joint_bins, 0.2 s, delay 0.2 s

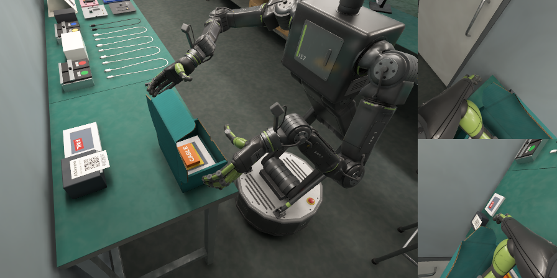R joints 53 59 -60 118 -155 44 -21, 568 -163 219, 56 81 -16, 70 -57 -43, 96, tips 15 -36 106, 21 130 107, 4 130 108, -13 131 105, -30 123 86. L joints 20 18 -11 122 16 -69 100, 558 142 207, 58 -75 -31, -72 -65 22, 96, tips 15 36 106, 22 -129 107, 4 -130 108, -12 -131 104, -31 -125 83. Torso joints 399. Base. Camera 765 507 727, -31 -59 -75, -89 46 1

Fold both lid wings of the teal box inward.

128 128 128 128 128 128 128 255 128 128 128 128 128 128 128 128 128 128 128 128 128 128 128 129 127 137 124 140 127 133 255 128 128 128 128 128 128 128 128 128 128 128 128 128 128 128 128 128 128 128
